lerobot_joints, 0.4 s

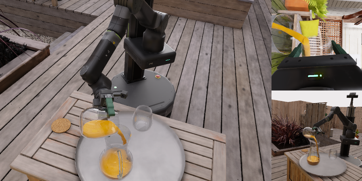R joints 55 66 54 118 51 -48, 664 -551 782, 98 -21 0, 3 14 99, 100. Torso joints 257. Camera 1120 -732 1362, -65 39 -65, 45 89 8
{"j1.pos": 55.3, "j2.pos": 66.0, "j3.pos": 53.8, "j4.pos": 117.9, "j5.pos": 50.6, "j6.pos": -48.0, "grip.pos": 91, "t1.pos": 256.6}

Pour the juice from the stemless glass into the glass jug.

{"j1.pos": 54.6, "j2.pos": 65.5, "j3.pos": 55.8, "j4.pos": 119.5, "j5.pos": 51.1, "j6.pos": -63.6, "grip.pos": 82, "t1.pos": 256.7}
